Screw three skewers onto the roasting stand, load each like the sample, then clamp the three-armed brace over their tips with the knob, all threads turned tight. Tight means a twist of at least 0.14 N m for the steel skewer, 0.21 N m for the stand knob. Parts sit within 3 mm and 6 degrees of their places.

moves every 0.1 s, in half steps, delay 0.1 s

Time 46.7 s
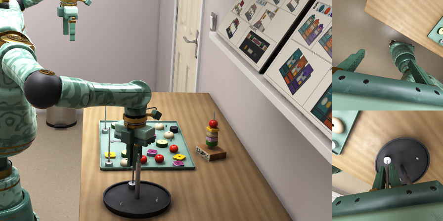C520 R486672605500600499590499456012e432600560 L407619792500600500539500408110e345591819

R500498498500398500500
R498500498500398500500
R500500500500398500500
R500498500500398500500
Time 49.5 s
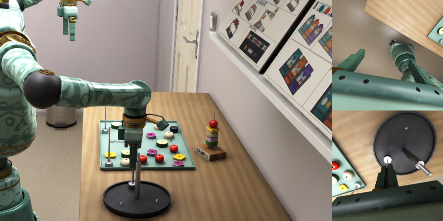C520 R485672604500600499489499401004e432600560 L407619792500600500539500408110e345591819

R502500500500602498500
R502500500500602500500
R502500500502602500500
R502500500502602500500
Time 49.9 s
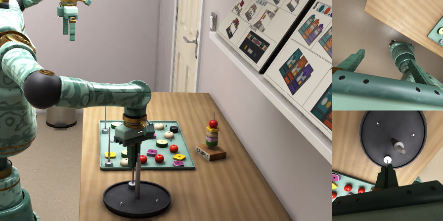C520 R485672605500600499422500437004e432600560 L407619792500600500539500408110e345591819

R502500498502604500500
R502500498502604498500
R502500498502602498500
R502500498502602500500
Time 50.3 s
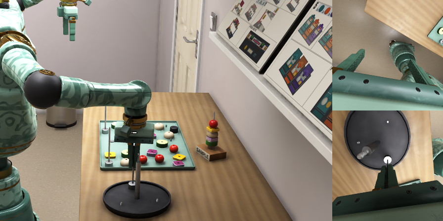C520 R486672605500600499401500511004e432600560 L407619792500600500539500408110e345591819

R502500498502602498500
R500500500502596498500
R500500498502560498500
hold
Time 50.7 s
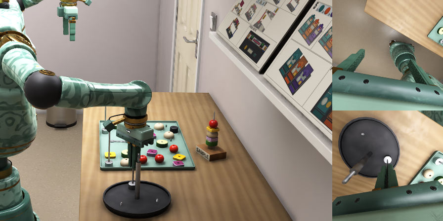C520 R486672605500600499433500574004e432600560 L407619792500600500539500408110e345591819

hold
hold
R500500500500456498514
R500500500500414498508
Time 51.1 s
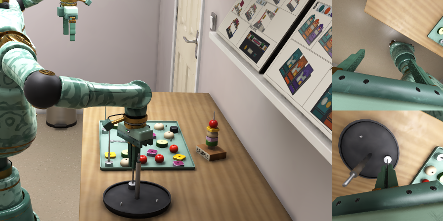C520 R486672605500600500432500573005e432600560 L407619792500600500539500408110e345591819

R500500500500400498500
R500498500500398500500
R500498500500396500500
R500500500500398500500
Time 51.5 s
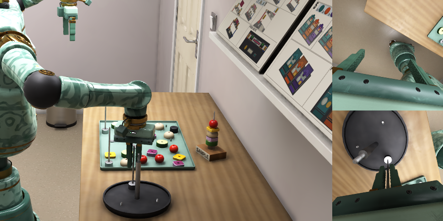C520 R486672604500600500400500505012e432600560 L407619792500600500539500408110e345591819

R500500500500400498500
R500500500500398498500
R498498500498398500500
R498498500498398500500
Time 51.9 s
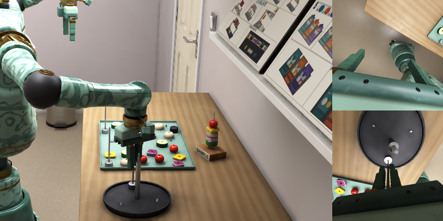C520 R486672604500600500426500433012e432600560 L407619792500600500539500408110e345591819

R500500500500398500500
R500500498500400500500
R500498500500400498500
R500498500500398498500
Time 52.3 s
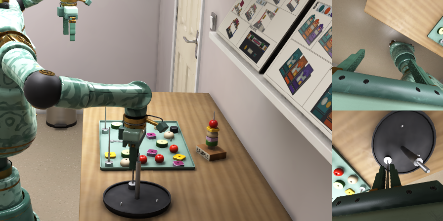C520 R486672604500600500495500400012e432600560 L407619792500600500539500408110e345591819

R500500500500398500500
R500500500498398500500
R498500500498398500500
R498498500500398500500
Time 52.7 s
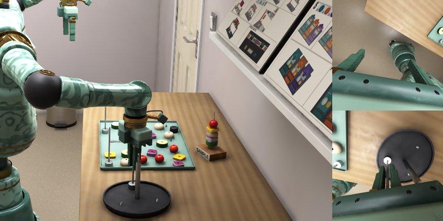C520 R486672605500600499567499426012e432600560 L407619792500600500539500408110e345591819

R500498500500400500500
R500500498500400500500
R500500500500398500500
R500500500500398500500
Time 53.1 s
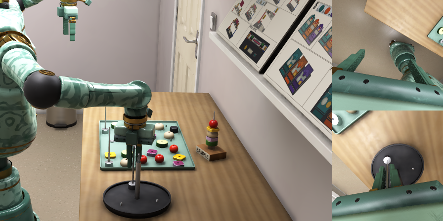C520 R486672604500600500600500494012e432600560 L407619792500600500539500408110e345591819

R498500500500398500500
R500498500500398500500
R500498500500398498500
R500500500498400498500
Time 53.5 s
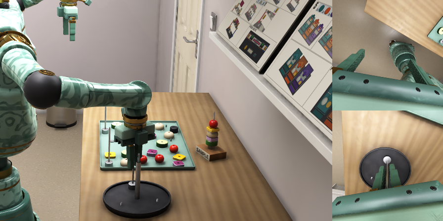C520 R486672604500600500575500567012e432600560 L407619792500600500539500408110e345591819

R498500500498398500500
R498500500498404500500
R500498498500438500500
R500498498500484500488
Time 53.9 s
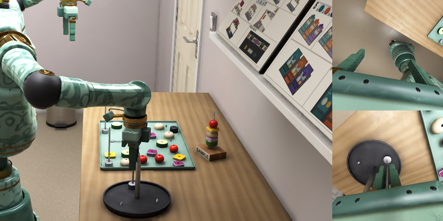C520 R486672604501600500509500600012e431600560 L407619792500600500539500408110e345591819

R500500500500538500500
R500500500500582500500
R500500500502600500500
R500500500502602500500
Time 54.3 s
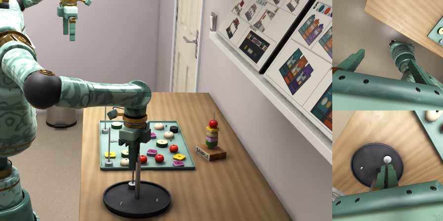C520 R486672604501600499548500588004e432600560 L407619792500600500539500408110e345591819

R500500500502602500500
R500500502502602500500
R500500502502602500500
R500500502502602500500
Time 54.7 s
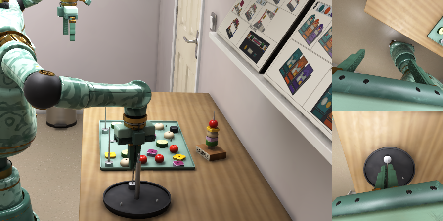C520 R486672604500600499596500529004e432600560 L407619792500600500539500408110e345591819

R500500502502604498500
R500500502504602498500
R502500502504602498500
R502500502502604498500
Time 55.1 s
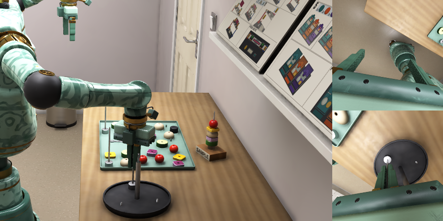C520 R485672604500600499588500452005e432600560 L407619792500600500539500408110e345591819

R502500502502602498500
R502500500502602498500
R502500500500602498500
R502500500500600500500
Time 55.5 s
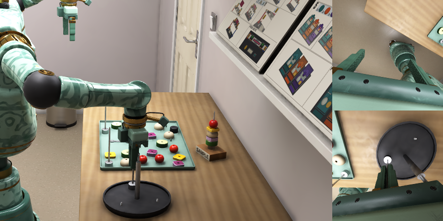C520 R485672604500600500528500404004e432600560 L407619792500600500539500408110e345591819

R502500500502602500500
R502500500500602500500
R502500500500604500500
R502500500502604500500
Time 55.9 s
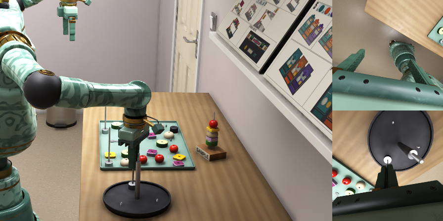C520 R485672604500600499452499412004e432600560 L407619792500600500539500408110e345591819

R502500500502602500500
R502500500502602500500
R502500500502602500500
R502500500502602500500
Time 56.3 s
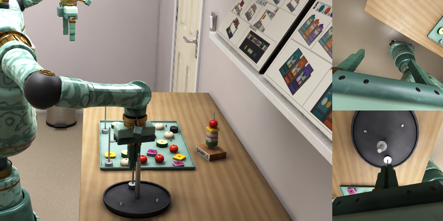C520 R486672605500600499404500473004e432600560 L407619792500600500539500408110e345591819

R502500500502602498500
R502500500502602498500
R502500500502604500500
R500500500502596498500
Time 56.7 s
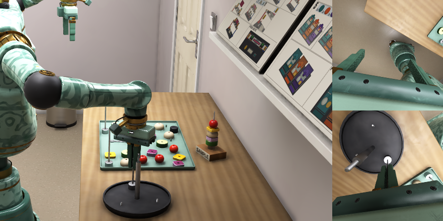C520 R486672605500600499413500549004e432601560 L407619792500600500539500408110e345591819

R500500500502558498500
hold
R500500500500502498500
hold
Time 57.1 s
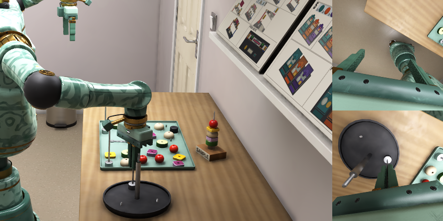C520 R486672605500600499435500576004e432600560 L407619792500600500539500408110e345591819

hold
R500500500500456498514
R500500500500414498508
R500500498500400500500
R500498498500396500500
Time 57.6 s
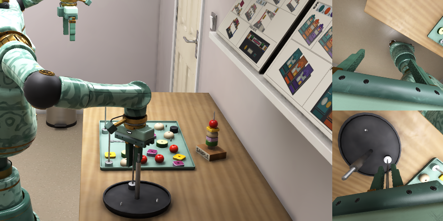C520 R486672605500600500414501552014e432600560 L407619792500600500539500408110e345591819

R500498500500396498500
R500500502500398498500
R500500500498398500500
R500500500498398500500
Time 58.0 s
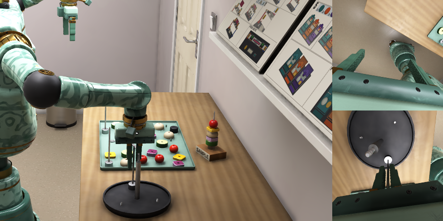C520 R486672605501600500403501475012e431600560 L407619792500600500539500408110e345591819

R500500500500398500500
R498498500500398500500
R498498500500398498500
R500500500500398498500
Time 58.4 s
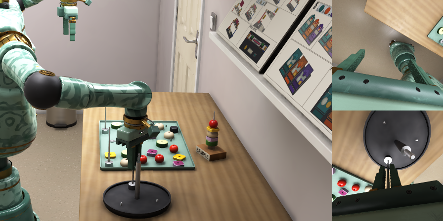C520 R486672605500600500449500414012e432600560 L407619792500600500539500408110e345591819

R500500500498400500500
R500498500498398500500
R500498500500396500500
R498500498500398500500
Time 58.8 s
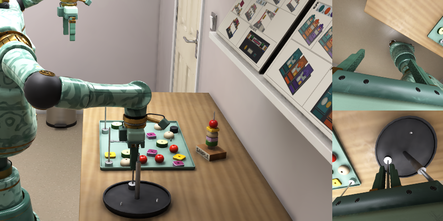C520 R486672605500600499525499403012e432601560 L407619792500600500539500408110e345591819

R500500498500398500500
R500500500500398500500
R500500500500398500500
R500498500500396500500
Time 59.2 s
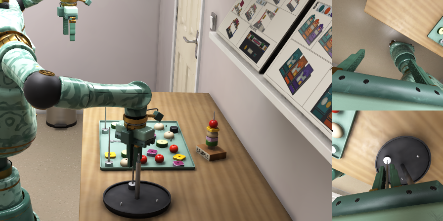C520 R486672604500600500586500449012e432600560 L407619792500600500539500408110e345591819

R500498500500398498500
R498500500500398498500
R498500500498398500500
R500498500498398500500
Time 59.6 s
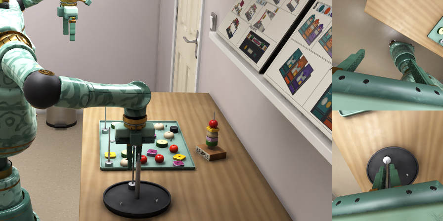C520 R486672604501600500597499525012e431600560 L407619792500600500539500408110e345591819

R500498500500398500500
R500500500500404500500
R498500500498438500500
R498500500500482500488
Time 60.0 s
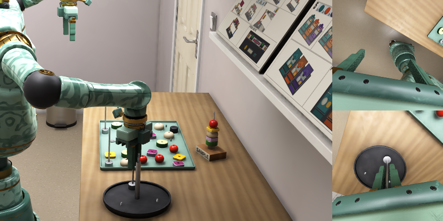C520 R486672605501600500552500585012e431600560 L407619792500600500539500408110e345591819

R500500500500536500500
R500500500500580500500
R500500500502598500500
R500500500502600500500
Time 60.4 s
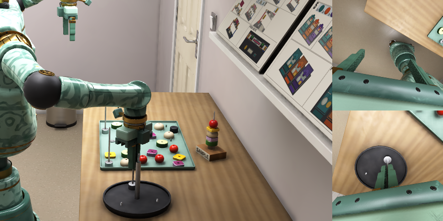C520 R486672604501600499568500573004e432600560 L407619792500600500539500408110e345591819

R500500500502600500500
R500500500502600500500
R502500500502600500500
R502500500502600498500
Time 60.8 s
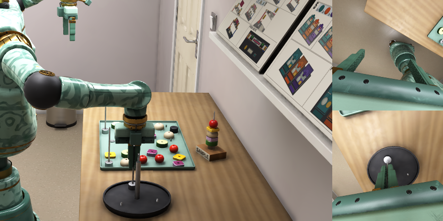C520 R486672604500600499600500505004e432601560 L407619792500600500539500408110e345591819

R502500500502598498500
R502500500502600498500
R502500500502600498500
R502500500502600498500
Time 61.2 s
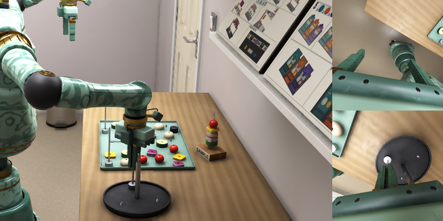C520 R486672604500600499576500435004e432601560 L407619792500600500539500408110e345591819

R502500500500598498500
R500500500500600498500
R500500500502600498500
R500500500500600500500
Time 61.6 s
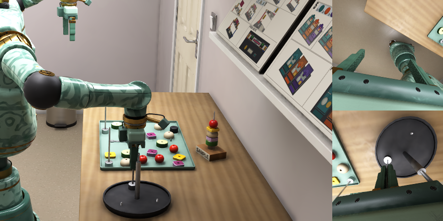C520 R486672604500600499509499400004e432600560 L407619792500600500539500408110e345591819

R500500500500598502500
R500500500502598500500
R498500500502600500500
R498500502502600500500
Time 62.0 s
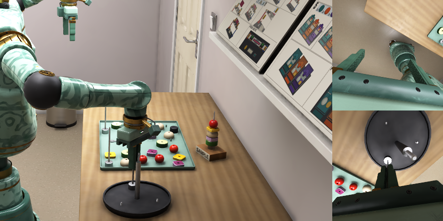C520 R486672604501600499438500422005e432601560 L407619792500600500539500408110e345591819

R500500502502600500500
R500500502504594500500
R500500502502558500500
hold
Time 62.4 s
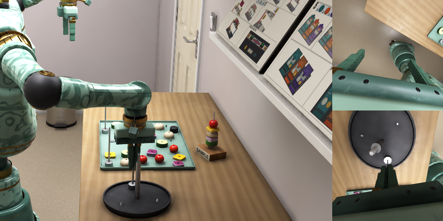C520 R486672604500600499401500485005e432601560 L407619792500600500539500408110e345591819

R502500500500502498500
hold
hold
R502500500500500498533
hold
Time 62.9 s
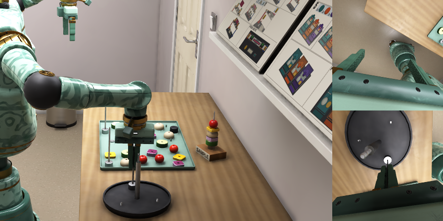C520 R486672604500600499400500494004e432601560 L407619792500600500539500408110e345591819

R500498500492500499500
R498498498482500497500
R498500498472500498500
R498500498464500498500
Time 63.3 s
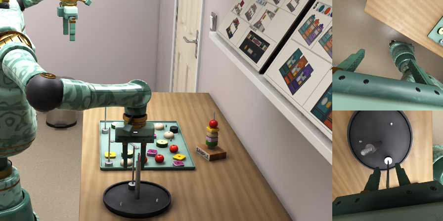C520 R486672604501600493400501494037e433603560 L407619792500600500539500408110e345591819

R500498498458500499500
R500498500460502499500e542534535
R500514502468502498500e540510531
R500532500476500498500e534494524
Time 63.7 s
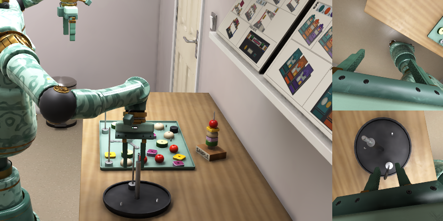C520 R486672604503594465400500494037e440612567 L407619792500600500539500408110e345590819

R500552498e521504519
R500566498496500500500
R498560498
R498540500
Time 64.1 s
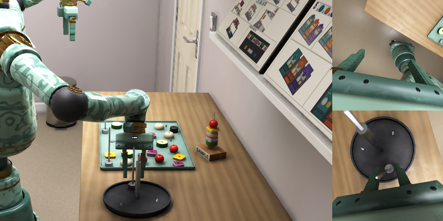C520 R486683604503589455400501494037e446614571 L407619792500600500539500408110e345590819

R498522500
hold
hold
hold
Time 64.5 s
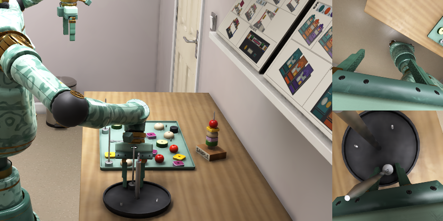C520 R486688604503589455400501494037e446617572 L407619792500600500539500408110e345590819

R498500502500500500462
R498500502500502500500
R498500500502516500500
R498502500502530502500
R498502500500536502500e513500511
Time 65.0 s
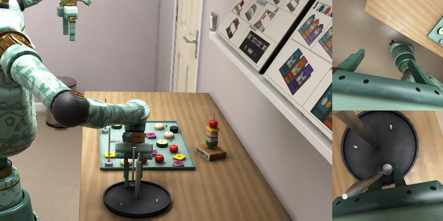C520 R486688604501589455400500499025e446617572 L407619792500600500539500408110e345590819

R498500502500538500500
R498500502500540500500
R498500502500536500500
R498500500500524500500
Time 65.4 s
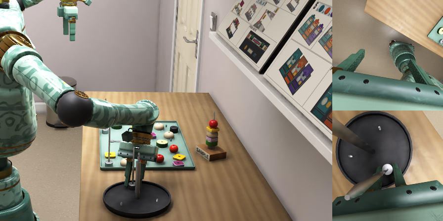C520 R486688604488589456404500527025e449617575 L407619792500600500539500408110e345591819

hold
hold
R498500500500510500500
R498500500500518500500
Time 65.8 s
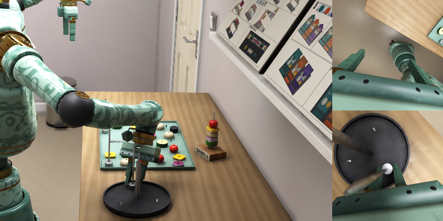C520 R486688604484589458407500536025e449618576 L407619792500600500539500408110e345591819

R498500498500514500500
hold
hold
R496500498500512500500
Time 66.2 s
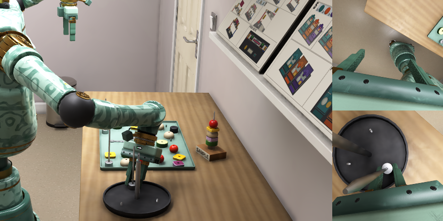C520 R486688604480589459410500544025e449618576 L407619792500600500539500408110e345591819

R496500498500520502500
R496500498500514502500
hold
hold
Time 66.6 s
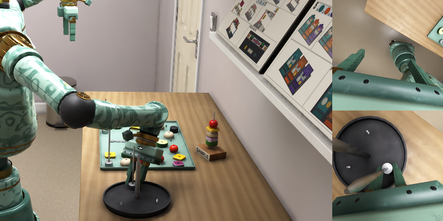C520 R486688604477589462414500552025e450619576 L407619792500600500539500408110e345591819

R496500498500510500500
R496500498500518500500
R496500498500514502500
hold
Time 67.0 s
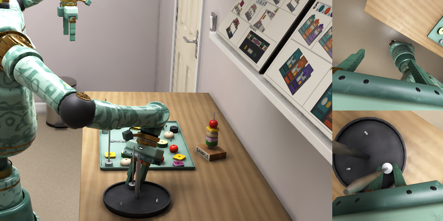C520 R486688604474589463418500558025e450619577 L407619792499600500539500408110e345591819

hold
R498498500500500500500
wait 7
R498498500500500500515
R498498500500500500513
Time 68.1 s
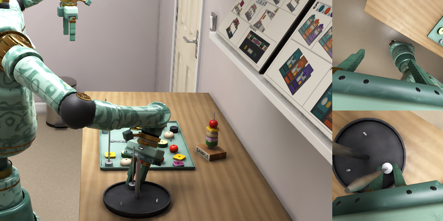C520 R486688604474589464419500558036e450619577 L407619792500600500539500408110e345591819

hold
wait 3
R500500500
hold
R507494512500502500500
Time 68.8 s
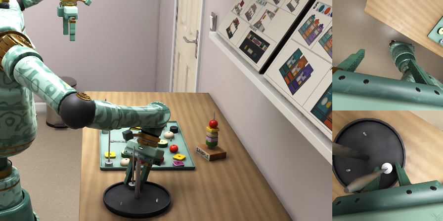C520 R486688604474589464419500558038e450619577 L407619792500600500539500408110e345591819

R516484529e523488520
R515466549504492498500e527472520
R505446568512480493500e519468511
R483434571517470491497
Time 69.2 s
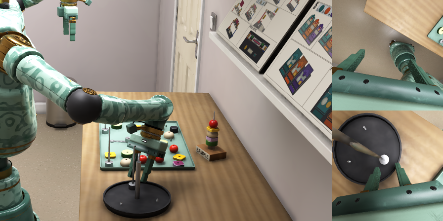C520 R488683612476590464417500555038e454616580 L407619792499600500539500408110e346591819

R462432561521462489495
R451434553523458490500
R446434556526456492500
R444434558526456494500
